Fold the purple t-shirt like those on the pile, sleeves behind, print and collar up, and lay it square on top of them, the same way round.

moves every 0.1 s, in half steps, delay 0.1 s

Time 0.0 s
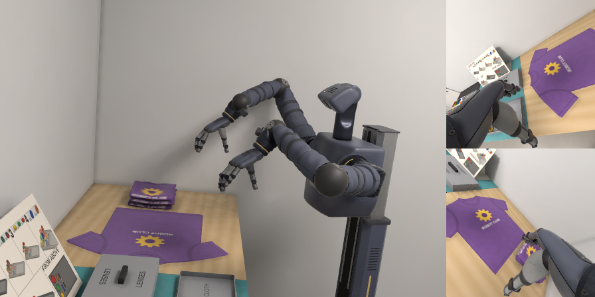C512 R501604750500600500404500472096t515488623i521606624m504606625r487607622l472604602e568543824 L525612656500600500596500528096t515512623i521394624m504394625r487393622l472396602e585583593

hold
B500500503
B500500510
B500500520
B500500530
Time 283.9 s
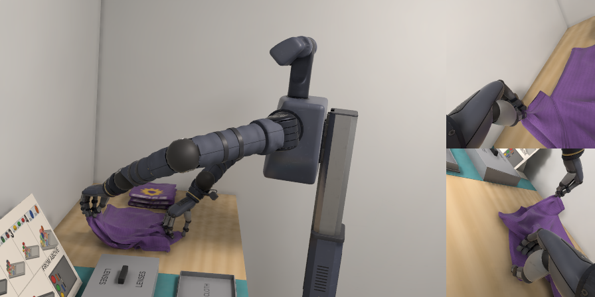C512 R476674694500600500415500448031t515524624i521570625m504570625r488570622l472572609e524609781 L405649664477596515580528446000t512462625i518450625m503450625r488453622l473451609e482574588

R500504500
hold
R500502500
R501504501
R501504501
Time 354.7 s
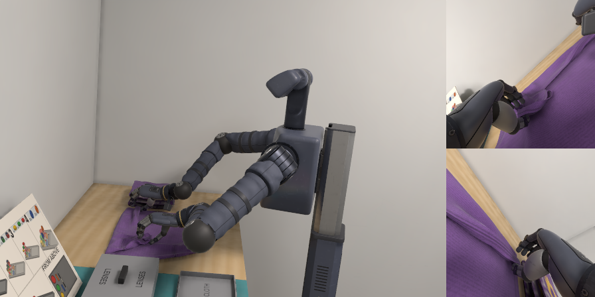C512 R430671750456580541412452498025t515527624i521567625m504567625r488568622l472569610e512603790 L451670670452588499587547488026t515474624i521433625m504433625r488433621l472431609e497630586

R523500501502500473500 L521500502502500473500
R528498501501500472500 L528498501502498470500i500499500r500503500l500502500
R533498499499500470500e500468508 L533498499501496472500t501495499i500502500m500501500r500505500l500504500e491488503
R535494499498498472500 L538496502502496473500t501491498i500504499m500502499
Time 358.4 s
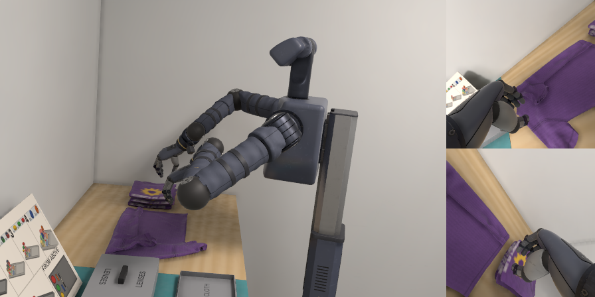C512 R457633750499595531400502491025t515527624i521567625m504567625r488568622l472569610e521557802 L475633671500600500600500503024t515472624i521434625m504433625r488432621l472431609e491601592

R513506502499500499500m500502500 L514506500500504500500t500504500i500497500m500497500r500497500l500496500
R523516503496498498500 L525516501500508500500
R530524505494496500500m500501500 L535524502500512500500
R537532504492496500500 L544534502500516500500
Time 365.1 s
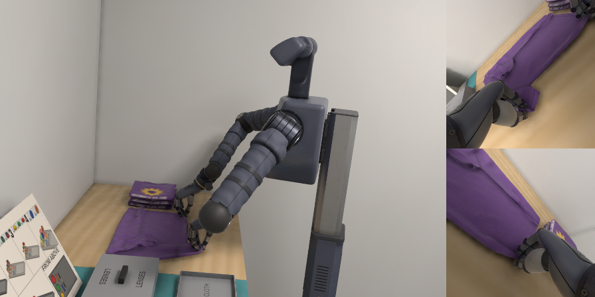C512 R477674751499599513400500490000t515538626i521555626m504551627r487547622l472549609e534583808 L498674673500600500599500485001t515463625i521448626m504447625r487451622l472450609e507616590

Rt503524490i499487495m501491495
hold
hold
hold
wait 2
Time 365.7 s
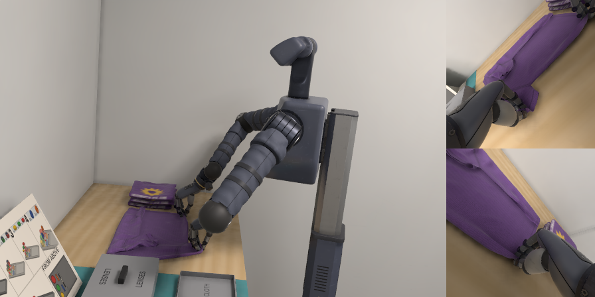C512 R476674751499599513400500490000t515538625i521553626m505551627r487547622l472549609e534583808 L498674673500600500599500485000t513462625i519448626m504447625r488453622l472451609e507616590

R507508502 L501500499
R507504502502500496500 L500494497500500497500
R506498500504500493500 L497482497
R504492499507500493500 L497470497500500494500
R500484497507500490500 L496458496500500492500
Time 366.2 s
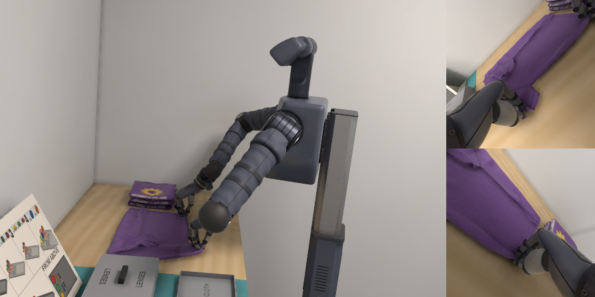C512 R477674751501599515400502490000t515538625i521553626m505551627r487547622l472549609e533582808 L498673672501600500599499485000t513462625i519448626m504447625r488453622l472451609e507615589

R496480498509500489500 L490452496499500490500
R492478497510500488500 L482450495500500489500
R490480498509500486500 L475452494500500486500e473466489
R486484500507500487500 L468458495500500486500
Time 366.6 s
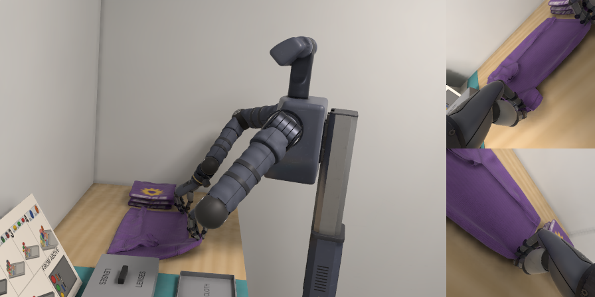C512 R477670751510597522401512491000t515538625i521553626m505551627r487547622l472549609e527577805 L495662671509600500598491485000t513462625i519448626m504447625r488453622l472451609e502609587

R484486498509498489500 L465466498500500489500
R484488498509498489500 L462470498500500489500
R484488498509500489500 L458474496500500489500
R483492497506500489500 L453478497500500489500
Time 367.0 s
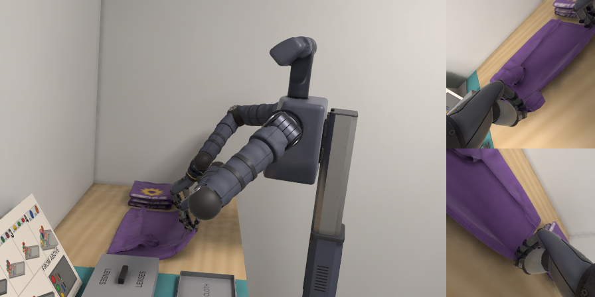C512 R474667751518594528403521491000t515538625i521552626m505551627r487547622l472549609e522574801 L488654671519598500597482485000t513462625i519448626m504447625r488453622l472451609e498603585

R480492497506498489500e474482478 L451480497500500489500
R482494498506498492500 L452484499500500492500
R484496498504498493500 L459490498502500493500
R492498500503500494500 L472494499500500494500
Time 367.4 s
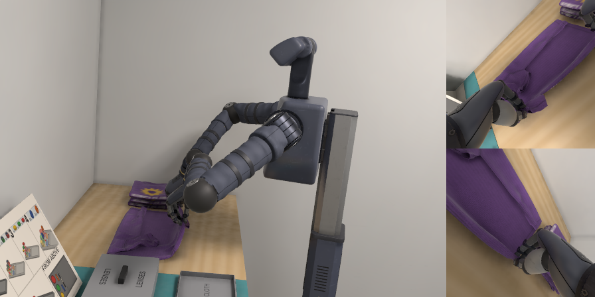C512 R470665751524592531404528491000t515538625i521552626m505551627r487547622l472549609e518572798 L479651670525597500596475485000t513462625i519448626m504447625r488453622l472451609e495600585

R494498500503500497500 L482496498
L492498500
L497500500
hold
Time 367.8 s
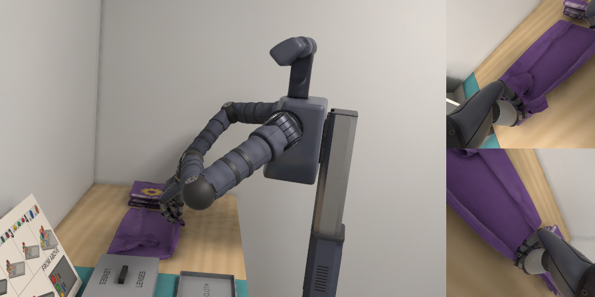C512 R469665751526591533405530492000t515538625i521552626m505551627r487547622l472549609e516571796 L474650670528596500595473485000t513462625i519448626m504447625r488453622l472451609e494599585

hold
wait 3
R499500499 L494500500501500499500
R496500498500498497500 L487500498500500497500
R492500500502498493500 L475500499500500494500
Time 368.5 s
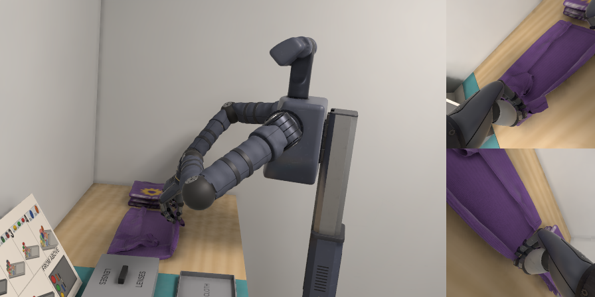C512 R469665751526591533405531492000t515538625i521552626m505551627r487547622l472549609e516571796 L474650670528596501595472485000t513462625i519448626m504447625r488453622l472451609e494598585

R486500500503498492500 L465502501500500492500e487488504
R483502497504498490500 L453502500500500489500
R482500498506498489500 L446502499502500487500
R482500498505498487500 L443504499502500487500
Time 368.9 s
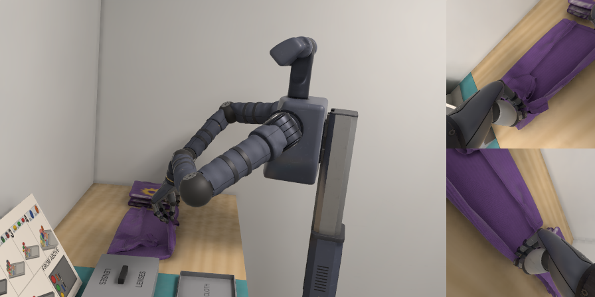C512 R466665751532588536408537491000t515539625i521552625m505551627r487547622l472549609e513571792 L466650670535594501593465485000t513462625i519448626m504447625r488453622l472451609e491596587

R482500498505498487500 L445508497502500487500
R483504497505498487500 L446512499502500487500
R483506500506498486500 L448522497500500486500
R484508501505498485500 L452530499500500486500
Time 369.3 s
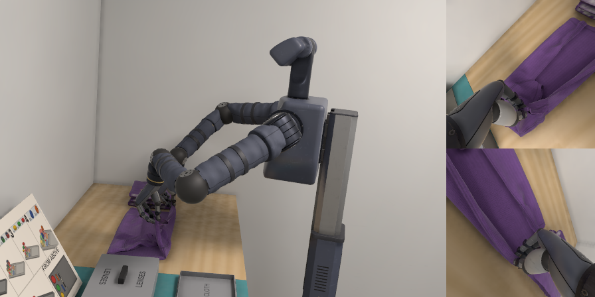C512 R463665750539584539411545491000t515539625i521552625m505551627r487547622l472549609e510572788 L455652670543590502589458484000t513462625i519448626m504447625r488453622l472451609e489596590

R486510500503498486500 L453536497500500489500
R487514498503498489500 L459538498500500489500
R487514498503498489500 L463540499500500489500
R490514498503498492500 L472538499500500492500
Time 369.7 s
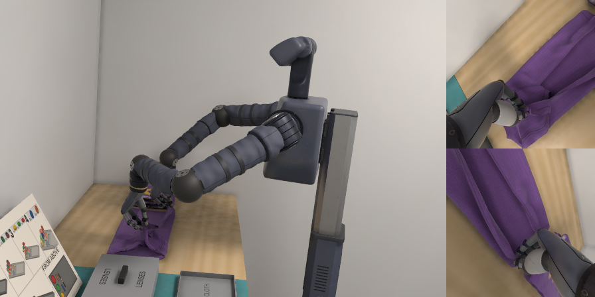C512 R460667750547578542417555491000t515539625i521552625m505551627r487547622l472549609e507574782 L446659670553585501584448484000t513462625i519448626m504447625r488453622l472451609e486598597

R493512498502500493500 L479534498500500494500i501514495
R494510500502500496500 L487524498
R497506500 L493514501499500499500
L497506500
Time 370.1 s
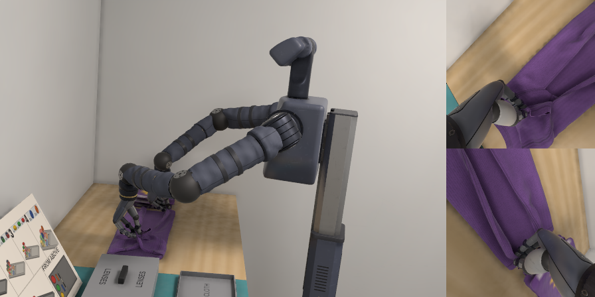C512 R458670750551574543420560492000t515539625i521552625m505551626r487547622l472549609e505577777 L441666669557582502581444484000t514462625i520449626m504447625r488453622l472451609e485600603

hold
hold
hold
R494500500 L496500501
R490500501499500499500e493496490 L490502501
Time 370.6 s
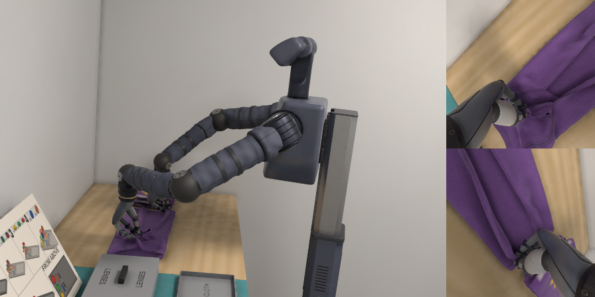C512 R458670750551574544420559492000t515539625i521552625m505551626r487547622l472549609e505577777 L441667669557582501581443484000t514462625i520449626m504448625r488453622l472451609e484601604

R486500500e493498487 L487502501
R483500500 L484502501
R486500500 L486500500500498500500
R489500500 L490500501
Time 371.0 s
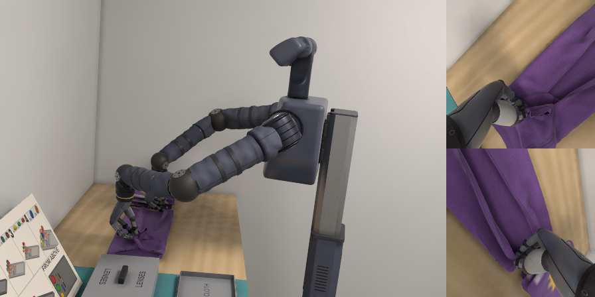C512 R455670750551574543420560491000t515539625i521552625m505551626r487547622l472549609e504577775 L438667670557582501581443484000t514462625i520449626m504448625r488453622l472451609e483601606

hold
L499500501
hold
hold
hold
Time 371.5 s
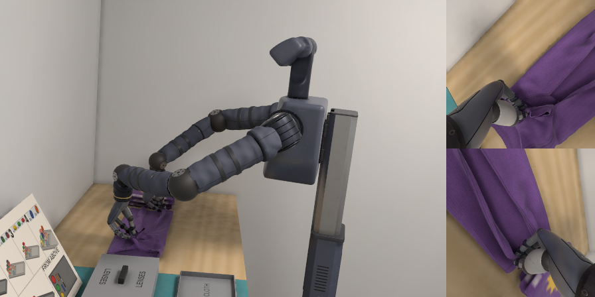C512 R454670750551574543420560491000t515539625i521552625m505551626r487547622l472549609e503578774 L437667670557582502581443485000t514462625i520449626m504448625r488453622l472451609e483600607

Rt502523491r500501500
Rt501515494i500495497m500497497r500505500l499504501 Lt503484494i500506498m500501499r500495501l499496501
Rt500501497i500505499m499508499r500512500l499510501 Lt502499498i501492501m500493500r499487501l499489501
Rt500491499i500512500m499513499r500514500l500517500 Lt501509499i501486501m500489500r500483500l500481501
Rt499488500i500513500m500512499r500517501l500514500 Lt501512500i500485500m500487500r500488500l501485499
Rt500488501m500509500r500510500l501507499 Lt500512500i500488498r501492499l501491499
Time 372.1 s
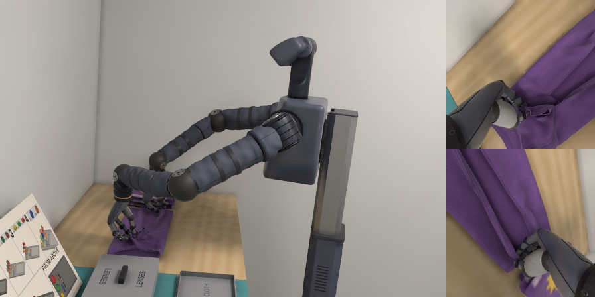C512 R454670750551574543420560491009t515536623i521560625m504560625r487559622l472561610e503578774 L437667670557582502581443485009t515465624i521441627m504440625r487439622l471437611e483600607

Rt500494500i500504500l501504500 Lt500505500i500494498m500496500r500496500l501497499
Rt500499500 Li500499499
Ri500499500
hold
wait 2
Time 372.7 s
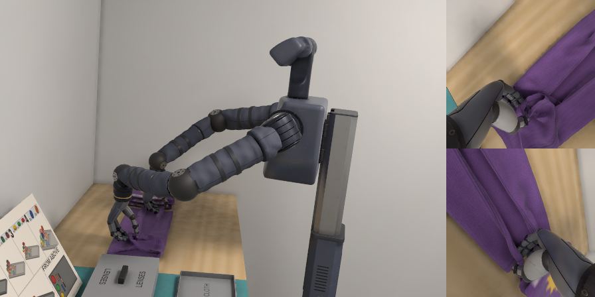C512 R454670750551574543420560491023t515528624i521566625m504566625r487566622l473568610e503578774 L437667670557582502581443485024t515473624i521434625m504433625r487434622l473431609e483600607

hold
R500500500501500501500 L500500500500500503500
R497500500501500504500 L497500500500500506500
R494500500501500510500 L497502500501502510500
R494500500501500516500 L494502500501502516500
R492500500500500520500 L489500500500502520500e503494483
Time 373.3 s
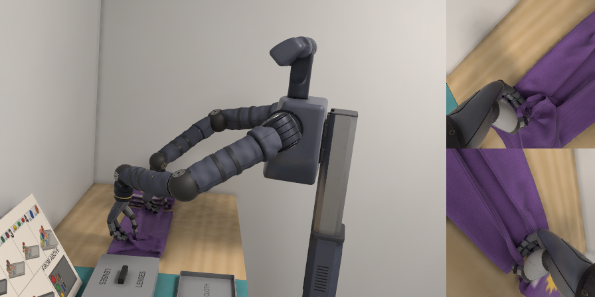C512 R453670750548576544418557492023t515528624i521566625m504566625r487566622l473568610e503578774 L436667670554584502583447484024t515473624i521434625m504433625r487434622l473431609e484601606

R486500500498500524500 L484498501501504524500
R482500501498500527500 L482498501502504526500
R479500501499500528500 L479500498501504527500
R473498498498500530500 L472498499501506530500
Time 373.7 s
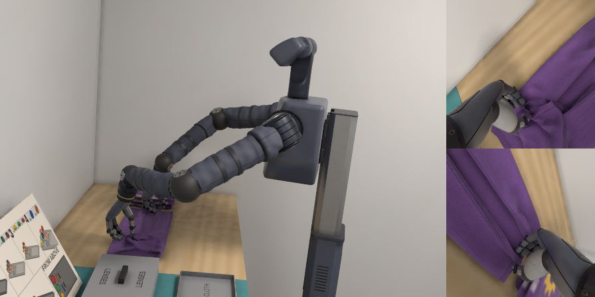C512 R449671751533584543409540492023t515528624i521566625m504566625r487566622l473568610e505576779 L431668670537593501591464482024t515473624i521434625m504433625r487434622l473431609e485600601

R468496498498500530500e504496507 L466498499502508528500
R470496501497500528500e503498506 L465498498501508527500
R476494498495500524500 L466496499502510526500
R486488500495500518500 L472492499502512523500
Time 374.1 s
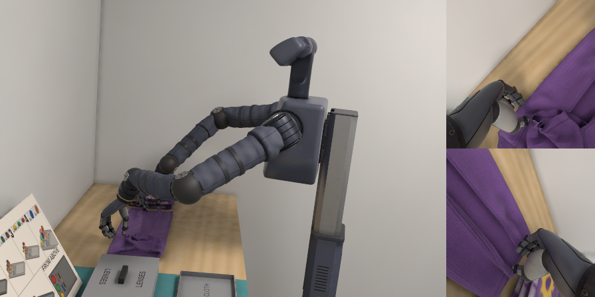C512 R443670750516589542403522491023t515528624i521566625m504566625r487566622l473568610e506576780 L424667670519598500595481477024t515473624i521434625m504433625r487434622l472431609e486600600

R492480500494498514500 L475484497500512520500
R496470498491496511500 L477474497500514520500
R496462498490496510500 L479468495500516517500
R497456497488494508500 L482462493500516514500
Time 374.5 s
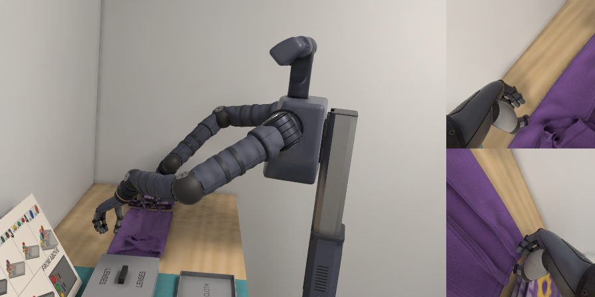C512 R440665750504593537401509489023t515528624i521566625m504566625r487566622l473568610e509574786 L417663669502600500594498466024t515473624i521434625m504433625r487434622l473431609e487599597

R499452496487492504500 L486460494501518513500
R499456496489492503500e512468524 L489462494501516510500
R500464497490494501500 L493468496500512506500
R500474497493496498500 L496478496500508503500
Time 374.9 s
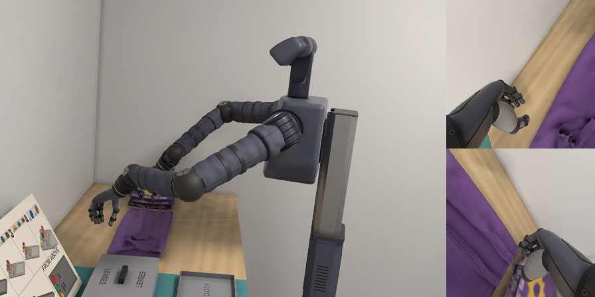C512 R439657749499595530401505483023t515528624i521566625m504566625r487566622l473568610e511569790 L414656668494600500590505456024t515473624i521434625m504433625r487434622l473431609e487596594

R500484500496498498500 L497488497500506503500
R500494500 L497494500
R500498500
hold
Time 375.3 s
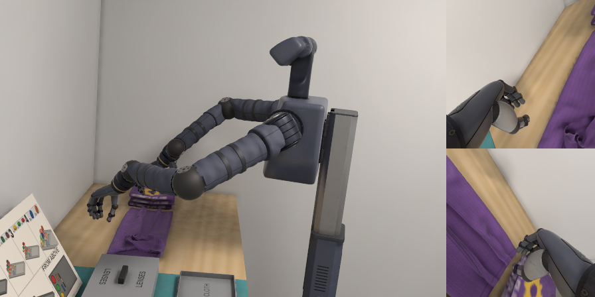C512 R439653748499596526402504481023t515528624i521566625m504566625r487566622l473568610e512567792 L413653667492600500587507452024t515473624i521434625m504433625r487434622l473431609e487594592

hold
Li500499500
Lt514495500i501489502m500495502r500498500
Lt539476492i502464499m499476505r499488502l498495500
Lt550457477i505437483m499444498r497458499l495485499
Lt537443462i505438473m500431485r496442490l490464491
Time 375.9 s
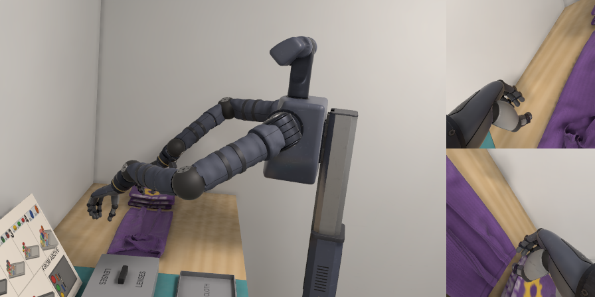C512 R439653748499596526402504481023t515528624i521566625m504566625r487566622l473568610e512566792 L413653668492600500587507452029t530468624i522421627m504426628r487431622l472431609e487594592

Lt504442455i503463479m501441474r496437474l490458482
Lt491462470i501485488l493467483
Lt492482484i500494493m501487488l497479484
Lt493494496i501495494m500494495r500494494l499490490
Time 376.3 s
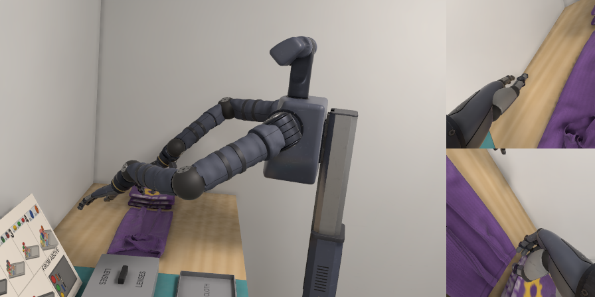C512 R439653748499596526402504481023t515528624i521566625m504566625r487566622l473568610e512566792 L413653668492600500587507452030t563402578i526362603m504353608r482361603l461387595e487594592

Lt495498500m500497497
L507500502500498503500t496498500m500498498
L514504503498498507500t498499500i500499499l500501501
L525508503498496513500l499498497
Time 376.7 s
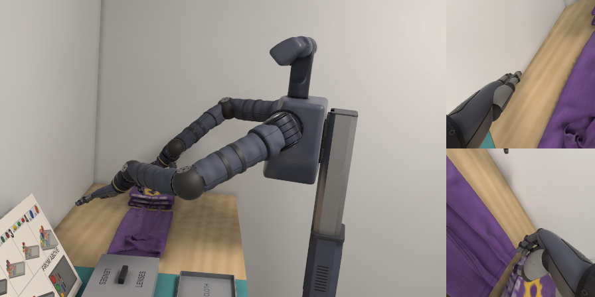C512 R439653748499596526402504481023t515528624i521566625m504566625r487566622l473568610e512566792 L414653668492600500588508452029t556396575i527357597m504347603r482355597l461379588e487595592

L535514505498494518500t501500500
L545520507499490523500
L552524508501490524500l500497496e536540488
L554526510504490524500t499500500e536540491
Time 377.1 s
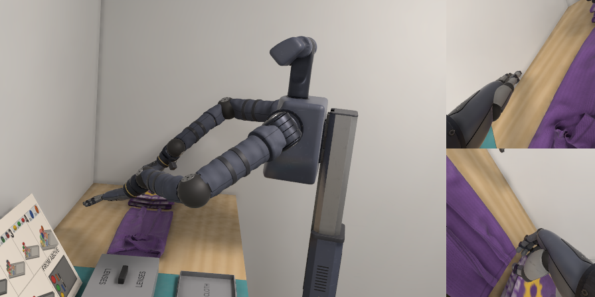C512 R439653748499596526402504481023t515528624i521566625m504566625r487566622l473568610e512566792 L420656669479598499588518456030t557397574i527356597m504347602r482355597l460380589e492600589

L552528508504488521500
L551530510505488520500t499500500
L548532510507490519500
L545536507508492514500
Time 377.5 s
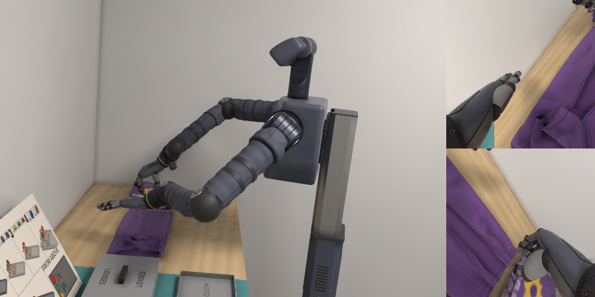C512 R439653748499596526402504481023t515528624i521566625m504566625r487566622l473568610e512567792 L431661670463593499587534465030t556396574i527356597m504347602r482355597l461379588e501609588

L544538505510492513500
L544540505512492510500
L540540504514494509500
L534536504514498509500e531520501
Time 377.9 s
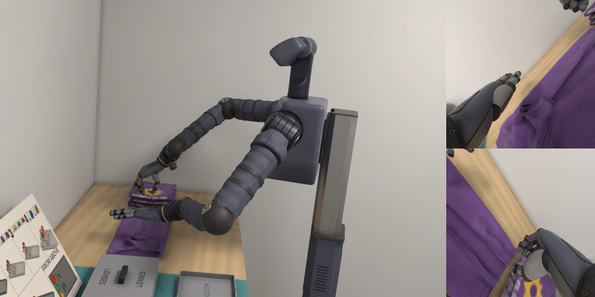C512 R439653748499596526402504481023t515528624i521566625m504566625r487566622l473568610e512567792 L440669672454589504585545473030t556396574i527356597m504347602r482355597l461379588e510618589

L528532503511498506500
L518524502508498503500
L510514502506500500500
L504506499503500500500
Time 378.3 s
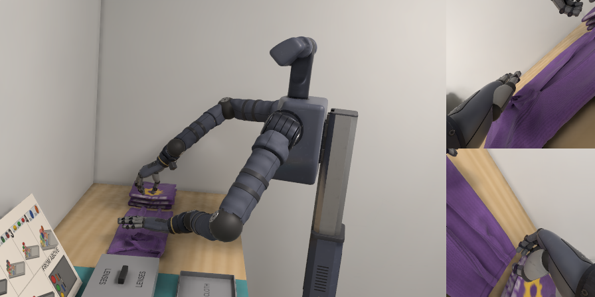C512 R439653748499596526402504481023t515528624i521566625m504566625r487566622l473568610e512567792 L446676673450586511584551480030t556396574i527356597m504347602r482355597l461379588e516622589

L501502499
hold
Ll500501501
Ll499498497
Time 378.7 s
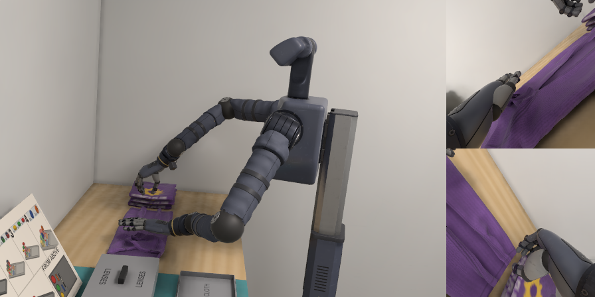C512 R439653748499596526402504481023t515528624i521566625m504566625r487566622l473568610e512567792 L447677673450586512584551480030t556396574i527356597m504347602r482355597l461379588e516622589

L500504500
L500508500
L500512500
L501512501
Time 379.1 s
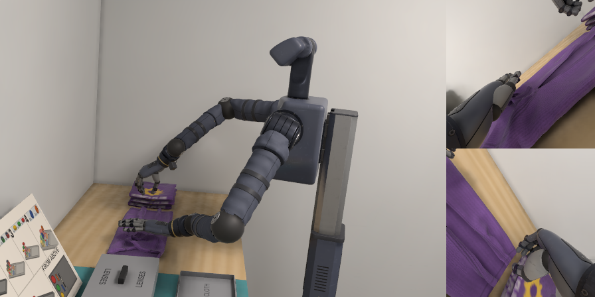C512 R439653748499596526402504481023t515528624i521566625m504566625r487566622l473568610e512567792 L447678673450586512584551480030t556396574i527356597m504347602r482355597l460379588e517622589

L500512500
L500512500
L500510500
L501510499
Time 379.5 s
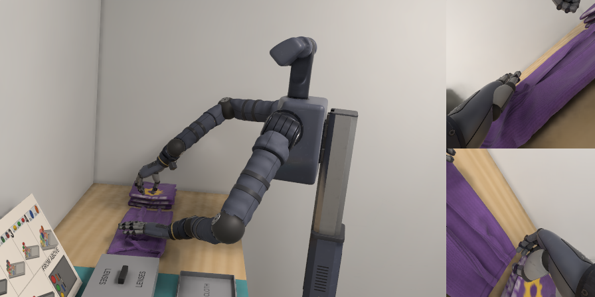C512 R439653748499596526402504481023t515528624i521566625m504566625r487566622l473568610e512567792 L447680673450586512584551480030t556396574i527356597m504347602r482355597l460379588e517623590

L501512499
L500512500
L499510501
L500510500
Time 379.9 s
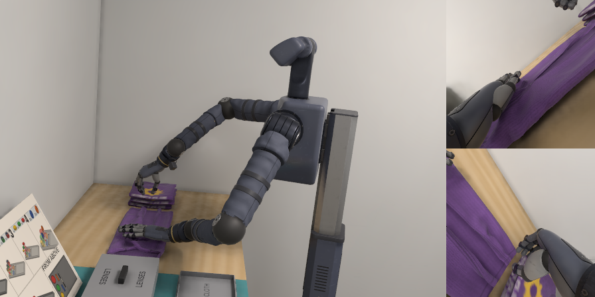C512 R439653748499596526402504481023t515528624i521566625m504566625r487566622l473568610e512567792 L447683673450586512584551480030t556396574i527356597m504347602r482355597l460379588e518624591

L500512500
L500512500
L500512500
L500510500
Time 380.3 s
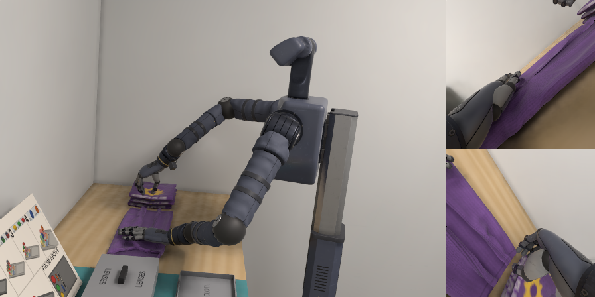C512 R439653748499596526402504481023t515528624i521566625m504566625r487566622l473568610e512567792 L447685673450586512584551480030t556396574i527356597m504347602r482355597l460379588e518625592

L500510500l500501501
L500512500l500498497
L501512499
L501510501
